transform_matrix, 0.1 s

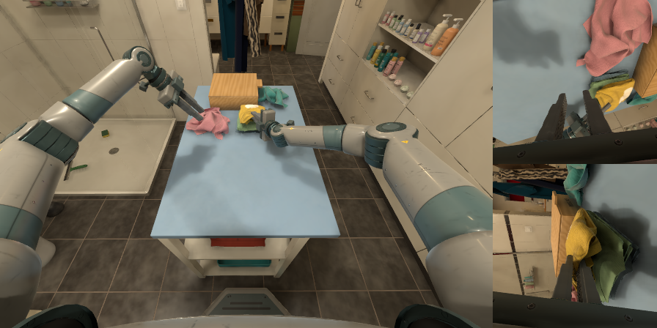R 905 -37 84, 89 37 -28, -30 -1 -96, 8. L 778 188 182, 15 -53 -83, 98 1 17, 31. Base. Head 0 50. Camera 135 1 639, 64 0 -77, 0 -100 0
right matrix: 0.358 -0.296 0.886 0.905 -0.929 -0.011 0.371 -0.037 -0.100 -0.955 -0.278 0.084; gripper: 0.008
left matrix: 0.087 0.985 0.151 0.778 0.847 0.007 -0.531 0.188 -0.524 0.174 -0.834 0.182; gripper: 0.031
base: 0.000 0.000 0.000
head: 0.000 0.872

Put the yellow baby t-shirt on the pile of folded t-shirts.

right matrix: 0.348 -0.371 0.861 0.896 -0.929 -0.011 0.371 -0.036 -0.128 -0.929 -0.348 0.067; gripper: 0.007
left matrix: 0.087 0.985 0.151 0.778 0.847 0.007 -0.531 0.188 -0.524 0.174 -0.834 0.183
head: -0.002 0.871
